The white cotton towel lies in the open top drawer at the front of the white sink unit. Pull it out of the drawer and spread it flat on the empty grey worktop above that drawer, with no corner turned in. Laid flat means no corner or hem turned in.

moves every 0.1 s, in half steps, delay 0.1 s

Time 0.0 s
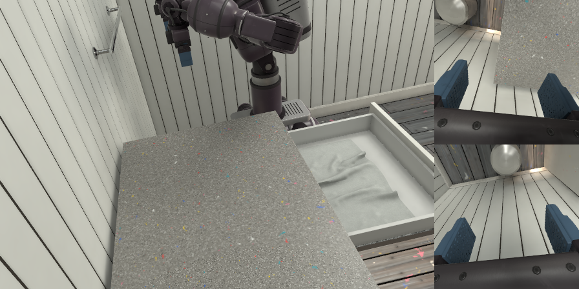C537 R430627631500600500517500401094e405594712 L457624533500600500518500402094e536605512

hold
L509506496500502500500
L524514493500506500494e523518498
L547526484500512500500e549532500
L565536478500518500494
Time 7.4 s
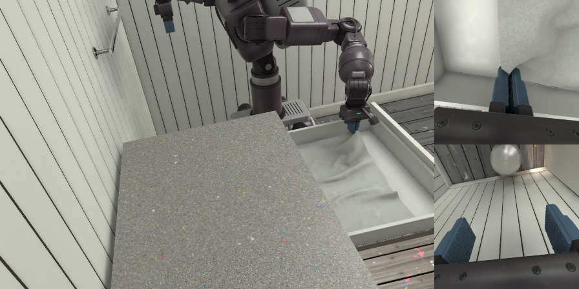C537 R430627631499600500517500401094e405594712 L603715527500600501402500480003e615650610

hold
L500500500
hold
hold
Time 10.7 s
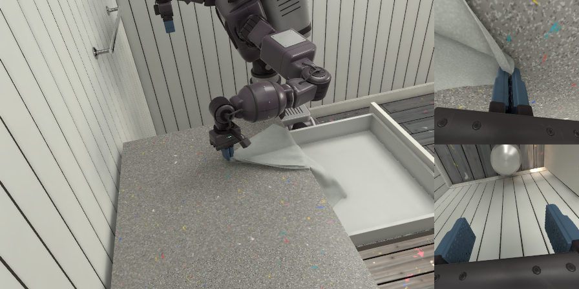C537 R430627630499600500517500401094e405594712 L481695480498600494413495451003e561654518

L390498483495494506500
L390498483495494506500
L390496483495492506500
L390498483494492509500
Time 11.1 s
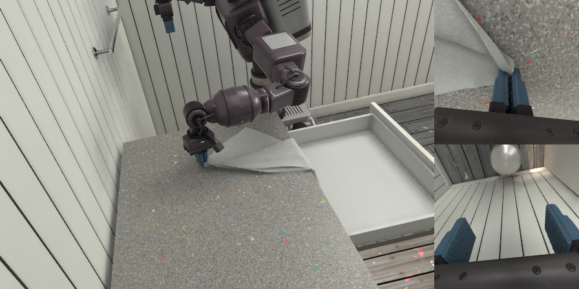C537 R430627630499600500517500401094e405594712 L459694476495599491415491448003e542652511

L390498483494494509500e403512491
L388500484493494510500
L388500484493494510500
L391500484494494512500
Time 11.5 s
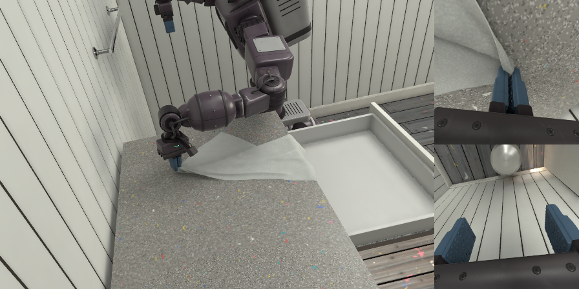C537 R430627630499600500517500401094e405594712 L437694472490599486418484444003e522653508

L396498485495494511500
L403502488496494508500
L423502491495496506500
L447502494496498505500
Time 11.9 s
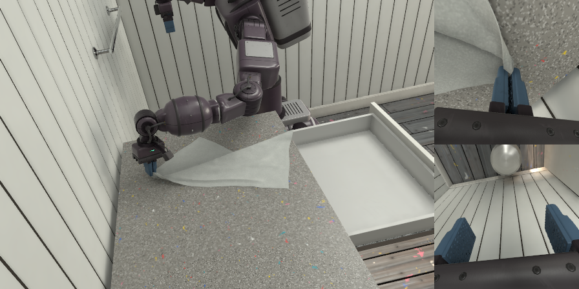C537 R430627631499600500517500401094e405594712 L416694468485597482422477442003e502656510

L473502497
hold
L498502501
hold
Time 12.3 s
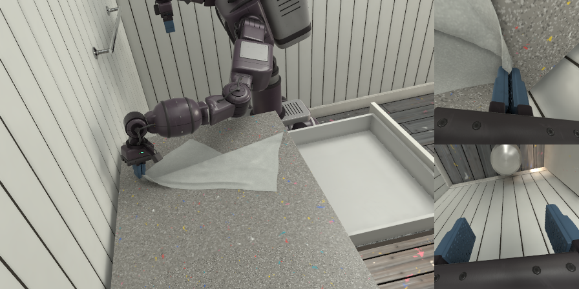C537 R430627631499600500517500401094e405594712 L408694467483597480423475441003e495657512

hold
hold
L500502500495494506522
L498502501488486514500
L498500501484482519500
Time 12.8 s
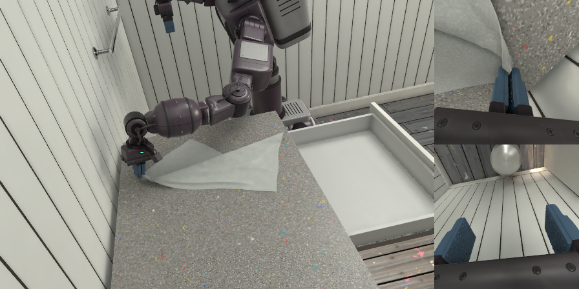C537 R430627631500600500517500401094e405594712 L408694468482596479424473441003e496657511

L498498501483480522500
L500498500482480523500
L500500500482480523500
L497498500481480521500
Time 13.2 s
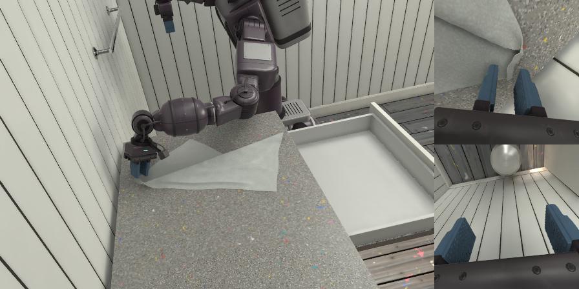C537 R430627631500600500517500401094e405594712 L408694468473590465437456436025e503660511

L498498501481480521500
L498498501484482519500
L500500497487484516500
L492498486493490510500
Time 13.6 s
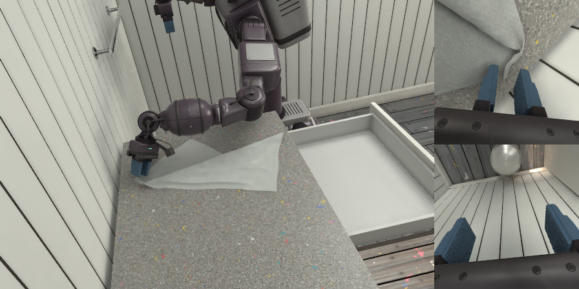C537 R430627631500600500517500401094e405594712 L408693468467580450454440435025e507662511

L487502475
L480500465
L481504462499500498491
L483508466
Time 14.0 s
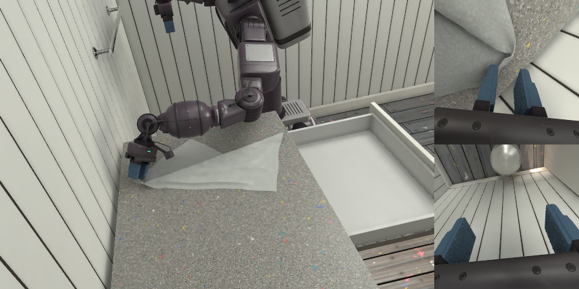C537 R430627631500600500517500401094e405594712 L406693463466577446459436435025e505663512

L485512472500500500490
L488516476
L491514480
L495510489
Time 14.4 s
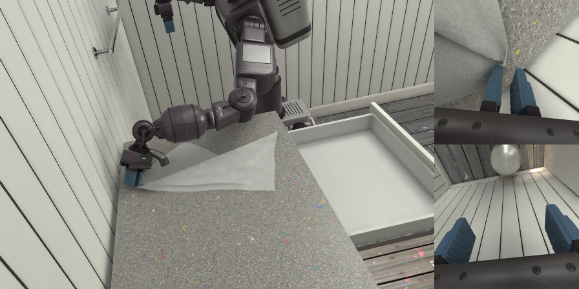C537 R430627631499600500517500401094e405594712 L402695457466577446459436435014e499664513

hold
hold
hold
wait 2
L506492498
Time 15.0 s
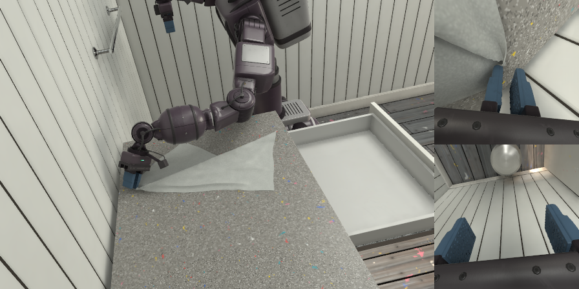C537 R430627631500600500517500401094e405594712 L402695456466577446459436435014e498664513

L519474499499500498500
L547458496497504495500
L577456497493508490496
L602470492490510483500
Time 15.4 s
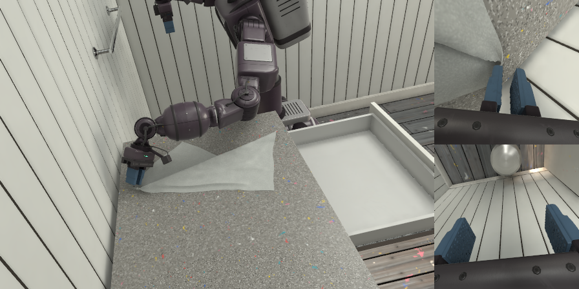C537 R430627630500600500517500401094e405594712 L408690456467577445457436437015e503661511

L613490486488512479495
L613498486487512478500e600470493
L614498488487514478500e597490502
L616498487487514478500e595488506
